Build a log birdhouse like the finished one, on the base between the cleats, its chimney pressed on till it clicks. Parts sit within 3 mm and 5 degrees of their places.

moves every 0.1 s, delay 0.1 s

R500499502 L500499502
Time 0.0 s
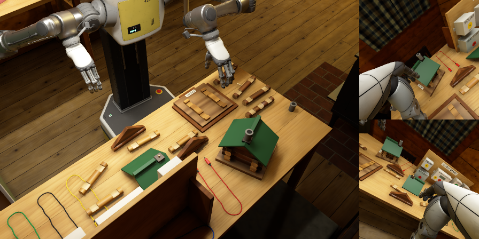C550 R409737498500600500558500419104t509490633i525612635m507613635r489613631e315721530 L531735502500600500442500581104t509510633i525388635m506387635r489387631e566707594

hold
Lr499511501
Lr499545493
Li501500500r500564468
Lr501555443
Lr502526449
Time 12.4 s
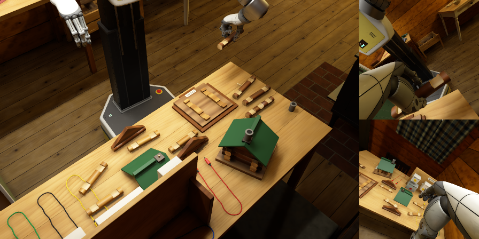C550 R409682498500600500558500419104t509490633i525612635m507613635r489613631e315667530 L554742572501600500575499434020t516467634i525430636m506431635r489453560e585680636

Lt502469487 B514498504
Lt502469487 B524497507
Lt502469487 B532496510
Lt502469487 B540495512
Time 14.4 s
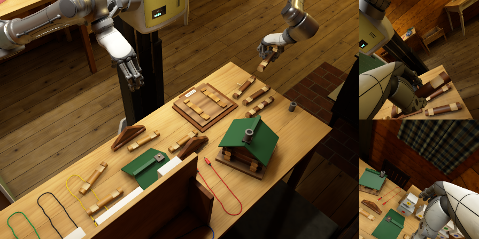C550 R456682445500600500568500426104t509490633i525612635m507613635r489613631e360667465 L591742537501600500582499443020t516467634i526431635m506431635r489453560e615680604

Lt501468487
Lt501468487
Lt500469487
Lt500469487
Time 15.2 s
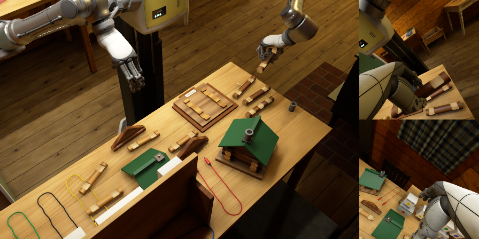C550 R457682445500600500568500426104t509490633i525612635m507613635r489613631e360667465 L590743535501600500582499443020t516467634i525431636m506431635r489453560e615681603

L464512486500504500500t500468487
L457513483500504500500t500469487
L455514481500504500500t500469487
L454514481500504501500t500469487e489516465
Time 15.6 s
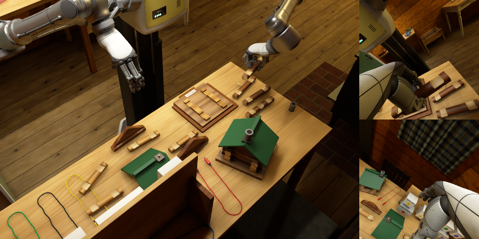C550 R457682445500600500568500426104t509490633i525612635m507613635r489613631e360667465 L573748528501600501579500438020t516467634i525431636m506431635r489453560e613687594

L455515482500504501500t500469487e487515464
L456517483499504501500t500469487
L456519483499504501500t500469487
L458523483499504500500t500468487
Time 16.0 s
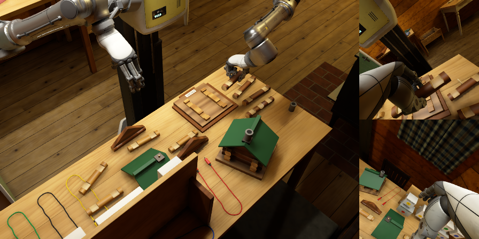C550 R457682445500600500568500426104t509490633i525612635m507613635r489613631e360667465 L556755520500600501575500434020t516467634i525431636m506431635r489453560e607694578

L461527484499505500500t500468487
L465532487500505501500t500468487
L471537489500504501500t500469487
L480540493499504500500t500469487
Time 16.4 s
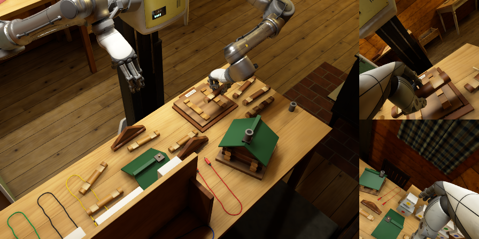C550 R457682445500600500568500426104t509490633i525612635m507613635r489613631e360666465 L537769512500600502570502428020t516467634i525431636m506431635r489453560e597705564

L488540497499503500500t499469487
L495531500499502500500t499469487e488514495
L499520501t499468487
L501510501t499468487
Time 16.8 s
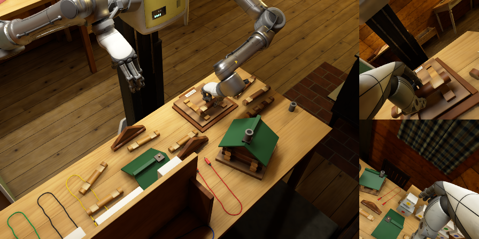C550 R457682445500600500568500426104t509490633i525612635m507613635r489613631e360666465 L532785510500600502567501425020t516467634i525431636m506431635r489453560e589714560

Lt499468487
Lt499469487
Lt499469487
Lt499469487
L501501502t499468487
L502503503t499468487
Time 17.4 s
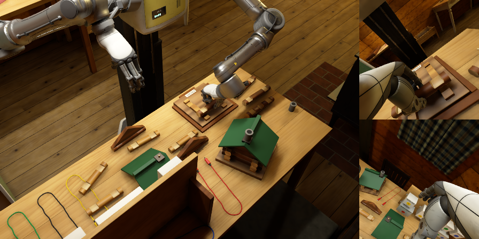C550 R457682445500600500568500426104t509490633i525612635m507613635r489613631e360666465 L532787510500600501567501425020t516467634i525431636m506431635r489453560e589715560

L503504503t499469487
L502504502t499469487
L501504502t499469487
L500505501t499469487
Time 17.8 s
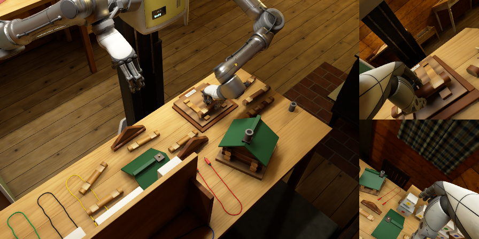C550 R457682445500600500568500426104t509490633i525612635m507613635r489613631e360666465 L533789510500600501567501425020t516467634i525431636m506431635r489453560e589716561

L500505501t499469487i498518493
L500504501t499469487
L500503502t499468487
L500503502t499468487
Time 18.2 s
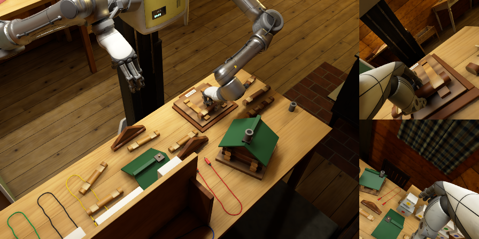C550 R457682445500600500568500426104t509490633i525612635m507613635r489613631e360666465 L533791510500600501567501426020t516467634i526431635m506431635r489453560e588717561

L500503501t499467487
Lt499483494i498509497m500508497
Lt500500499i500501500m500501500
Lt500501500i500499500m500499500
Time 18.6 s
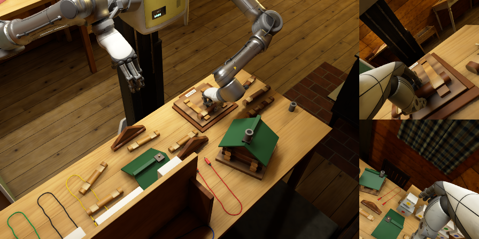C550 R457682445500600500568500426104t509490633i525612635m507613635r489613631e360666465 L533792511500600501567501426020t516467634i526431635m506431635r489453560e587718561

hold
Lt500499500i500499500m500499500
Lt500500499i500499500m500499500
Lt499504500i500495500m500495500
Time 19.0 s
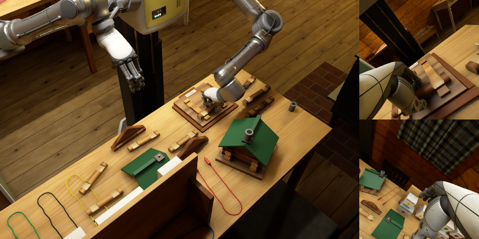C550 R457682445500600500568500426104t509490633i525612635m507613635r489613631e360666465 L533792511500600501567501426024t515470634i526429635m506429635r489453560e588718561

Lt499508500i500493500m500492500r500502505
Lt499506500i500495500m500494500
Lm500498500r500501506
Lr500501506
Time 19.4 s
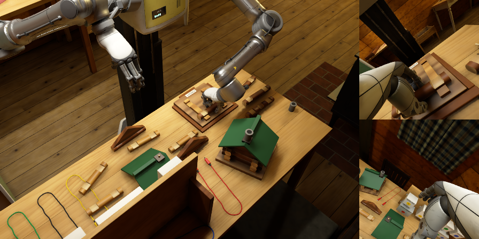C550 R457682445500600500568500426104t509490633i525612635m507613635r489613631e360666465 L533792510500600501567501425037t514476634i526423636m507422635r489455564e588718561

Lt500499500r500501505
Lr500502504
Li499500500r500501502
hold
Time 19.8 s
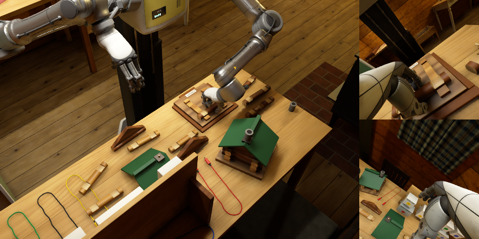C550 R457682445500600500568500426104t509490633i525612635m507613635r489613631e360666465 L533792510500600501567501425037t514476634i526423636m506423635r489456570e587718561

hold
L500491501
L501482503t500501500i500499500m500499500
L507476508500499500500
L515475515500498500500t500503500i500498500m500498500
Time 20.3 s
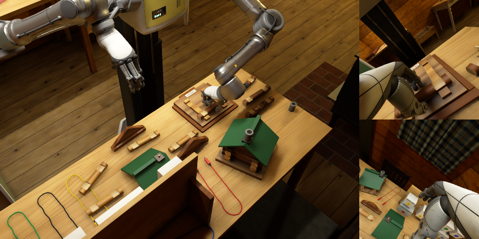C550 R457682445500600500568500426104t509490633i525612635m507613635r489613631e360666465 L534789511500600501567501425037t514476634i525423635m506423635r489457571e589716561

L525481524500497500500i500498500m500498500
L533489531500496500500
L537494534500496500500t500502500i500497500m500497500e524488539
L537497534500496500500i500498500e522487539
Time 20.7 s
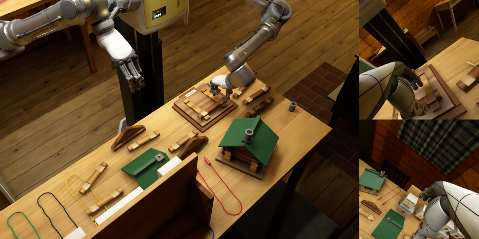C550 R457682445500600501568500426104t509490633i525612635m507613635r489613631e360666465 L544781520500600500570500429042t514478634i525420636m507420635r489457571e599711573

L536499534500496500500t500503500i500498500m500497500
L536500533500496500500i500499500
L535501532500496500500
L532504531500496500500
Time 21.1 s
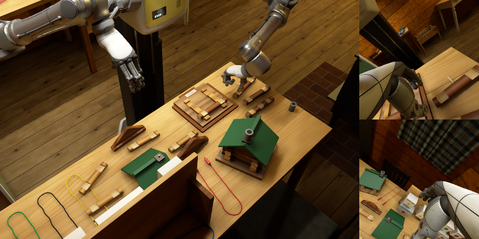C550 R457682445500600500568500426104t509490633i525612635m507613635r489613631e360667465 L560780534500600499574499433047t514481634i525418636m507417635r489457571e607705591

L525507524501497500500
L516507516501498500500
L508504508
hold
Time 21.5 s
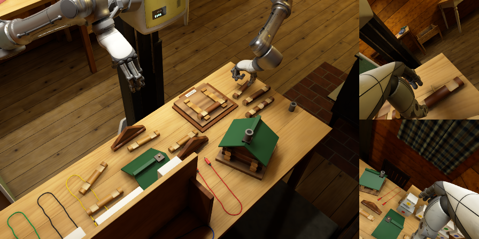C550 R457682445500600500568500426104t509490633i525612635m507613635r489613631e360667465 L571783545500600500577500437048t513481634i525418636m507417635r489457571e610703603

hold
L499500501
hold
hold
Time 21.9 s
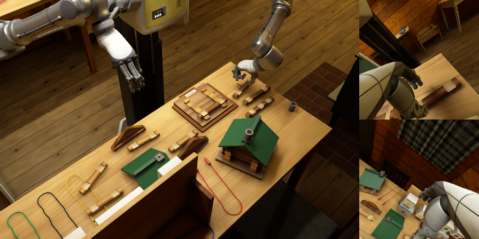C550 R457682445500600500568500426104t509490633i525612635m507613635r489613631e360667465 L571783545500600500577500437048t513481634i525418636m507417635r489457571e610703604

L499509501
L499519501t500498501i500502500m500501500
L499523501t500498500
L499524501499500500500t501491499i500505499m500504499r500500499
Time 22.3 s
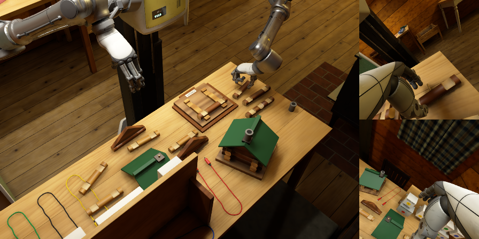C550 R457682445500600500568500426104t509490633i525612635m507613635r489613631e360667465 L571787545500600500578500437047t513481634i525418636m507417635r489457571e609706603

L500520501t500498500i500503500m500502500r500500501
L499514501t500497500i500502500r500500501
L500507501t500490498i500506499m500505499r500500498
Lt500500501i501500500m500502500r500499500
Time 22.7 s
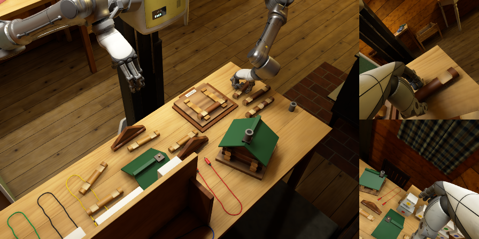C550 R457682445500600500568500426104t509490633i525612635m507613635r489613631e360667465 L571796545500600500578500437040t514477634i525422635m507420635r489457571e606711602

Lt500496500i500502500m500503500r500500499
Lt499504501i500499501m500499501r500500501
Lt500498500i500504500m500503500
L500500501t501495500i500507500m500507500r500500501
Lt501491500i500510500m500510500
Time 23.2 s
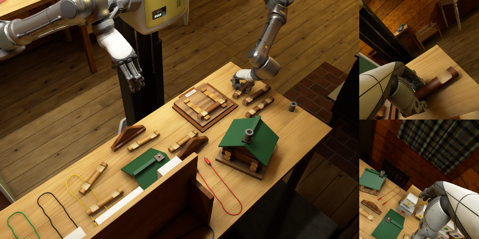C550 R457682445500600500568500426104t509490633i525612635m507613635r489613631e360667465 L571797545500600500577500437033t515473634i526425635m507423635r489456571e606711603

Lt501492500i500505500m500511500
Lt500502500i500499500m500504500
Lt501488497i499507498m500504498r500500499
Lt503474491i498514496m500510495r500500497
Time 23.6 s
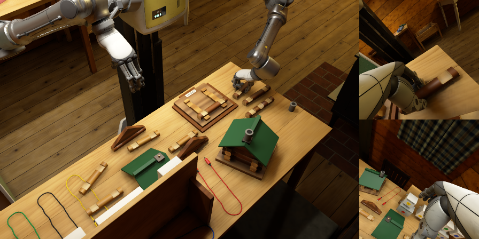C550 R457682445500600500568500426104t509490633i525612635m507613635r489613631e360667465 L571797545500600500578500437023t515469635i526430636m507431636r489456571e606711602

Lt504463484i497519493m499514492
Lt504465485m499515493r500500497
Lt504464485i497520493m499517493r500500497
Lt504465485m499517493r500500497
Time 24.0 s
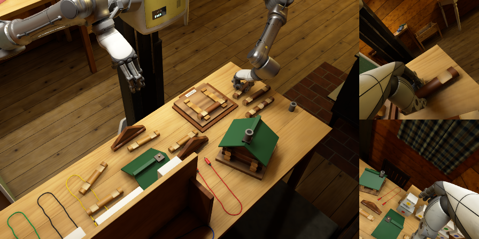C550 R457682445500600500568500426104t509490633i525612635m507613635r489613631e360667465 L571797545500600500578500437020t516467634i526431635m506431635r489456568e606711602

Lt504465485r500500497
L500498501t504467486i497518493m499516493r500499497
L500489501t503468487i497518494m500515493r500499497
L498479501t503469488i497517494m500514494r500499497e505487499
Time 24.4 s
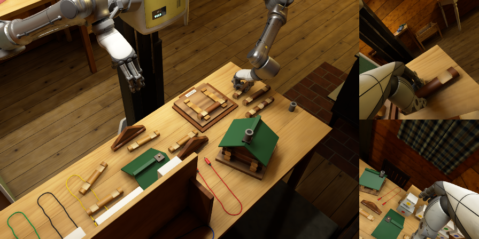C550 R457682445500600500568500426104t509490633i525612635m507613635r489613631e360667465 L571797545500600500578500437020t516467634i526432636m506431635r489456565e606711602

L489470497500501500500t503470488r500499497e506484494
L477465493500502500500t503471489
L465468488500503500500t503471489i497516494r500499499
L456476485501504501500t503472489m499513494r500499499
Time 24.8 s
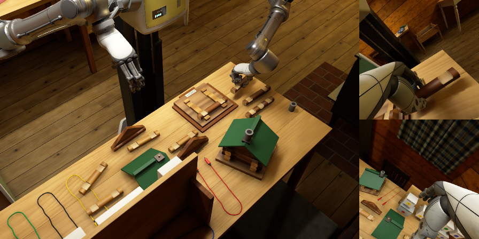C550 R457682445500600500568500426104t509490633i525612635m507613635r489613631e360667465 L568787544500600499577499436020t516467634i526432636m507431635r489455561e609705601

L451483483501504501500t503472489
L450488482500503501500t503472489i497516495
L450492482500503501500t503470489
L449496483500503501500t503469488m499514494
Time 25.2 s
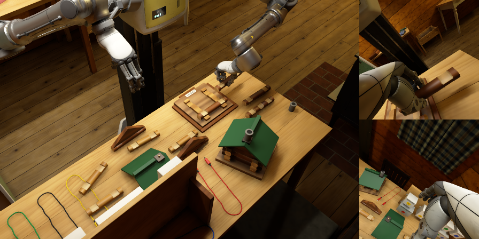C550 R457682445500600500568500426104t509490633i525612635m507613635r489613631e360666465 L545776535500600500573500432020t516468634i526432635m507431635r489454560e605708587

L449500483500503501500t503470488i497517494
L451505483500503501500t503470489
L458514486500503500500t503471489i497516494m499513494
L466521490499502501500t503471489
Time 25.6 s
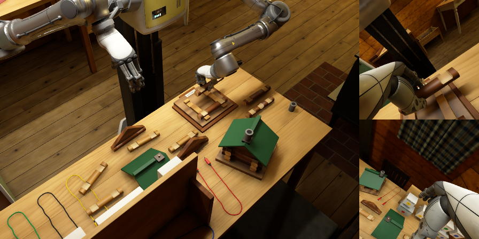C550 R457682445500600500568500426104t509490633i525612635m507613635r489613631e360666465 L526776528500600501570501428020t516468634i526432636m507431635r489454560e595715569

L481521495499501501500t503471489
L495517500t503470488
L501510502t503469488i498517494m500514494
Lt503469488
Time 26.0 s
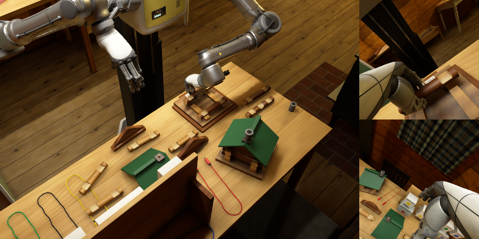C550 R457682445500600500568500426104t509490633i525612635m507613635r489613631e360666465 L514786523499600501568501427020t516468634i525432636m506431635r489454560e587721564

Lt503469488
Lt503469488
Lt503470488
L501501501t503470488
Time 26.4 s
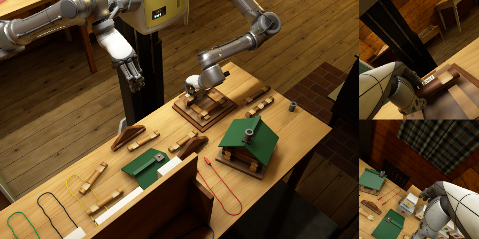C550 R457682445500600500568500426104t509490633i525612635m507613635r489613631e360666465 L514787524499600501568501427020t516468634i525432636m507431635r489454560e587722564

L501504501t503470488
L501505501t503470488
L501505501500500499500t503470488
L500505501t503470488
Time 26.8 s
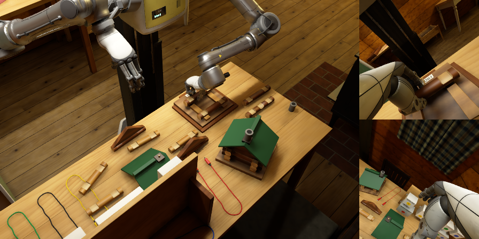C550 R457682445500600500568500426104t509490633i525612635m507613635r489613631e360666465 L514788523499600501568501427020t516468634i525432636m507431635r489454560e587722564

L499504501t503470488
L500504502t503470488
L501504502t503470488
L501504501t503470488
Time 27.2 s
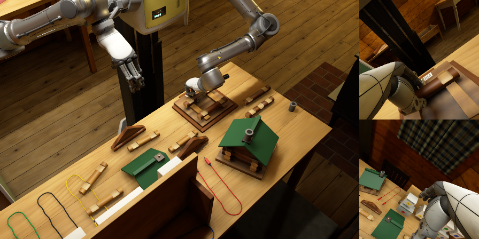C550 R457682445500600500568500426104t509490633i525612635m507613635r489613631e360666465 L514790523500600501568501427020t516468634i526432636m507431635r489454560e586723564

L500503501t503470488
L500502501t502475492i498513496m499511496
Lt501490498i499505499m500504499
Lt500501500i500499500m500500499
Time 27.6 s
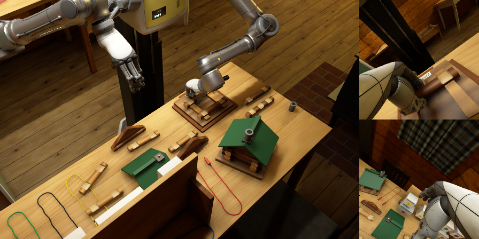C550 R457682445500600500568500426104t509490633i525612635m507613635r489613631e360666465 L514792523500600501568501427020t516468634i526432636m507431635r489454560e585724564

Lm500499500
Li500499500
Lt500500499m500499500
Lt500502500i500498500m500498500
Lt499506499i500493499m500494499r500501503
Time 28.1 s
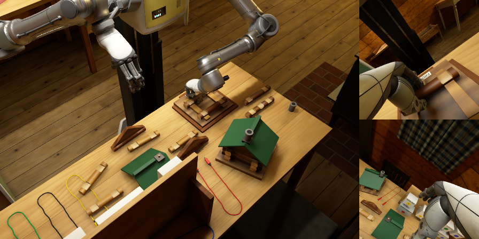C550 R457682445500600500568500426104t509490633i525612635m507613635r489613631e360666465 L514792523500600501568501427025t515470634i526429636m507429635r489454560e585724564

Lt499507500i500492499m500493500r500502506
Lt499505500i500495500m500496500r500502508
Lt500501500r500502507
Li500501500r500501505
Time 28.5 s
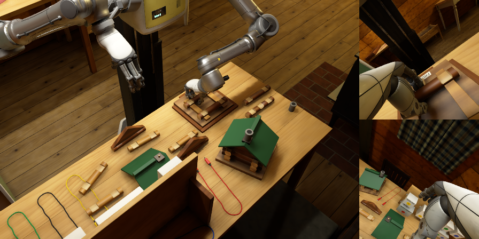C550 R457682445500600500568500426104t509490633i525612635m507613635r489613631e360666465 L514792523500600501568501427038t514476634i526422635m507423635r489456566e585724564

Lt500499500
Lr500500502
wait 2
Rr500499500
Rr499481501
Rr499449488
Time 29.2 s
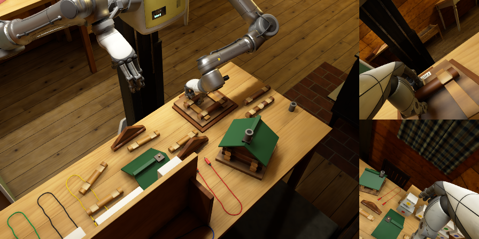C550 R457682445500600500568500426104t509490633i525612635m507613635r489613631e360666465 L514792523500600501568501427036t514476634i526423635m507423635r489457571e585724564

Ri501500500r500434456
Rr501452446
Rr502481457
Rr501497482
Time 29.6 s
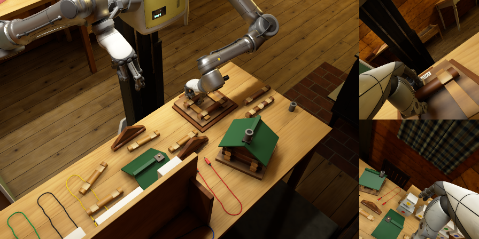C550 R457682445500600500568500426104t509490633i526612635m507613635r488545593e360666465 L514792523500600501568501427036t514476634i526423635m507423635r489457571e585724564

Rr501499493
Rr500501495 L500499501
Rr500501496 L500491501
L501480502
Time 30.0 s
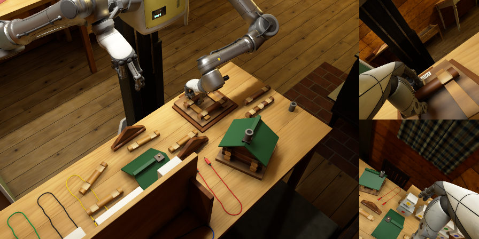C550 R457682445500600500568500426104t509490633i526612635m507613635r489543573e360666465 L514792523500600501568501427036t514476634i526423635m507423635r489457571e585724564

L505467503
L511459504
L526462506
L540469508500501500500
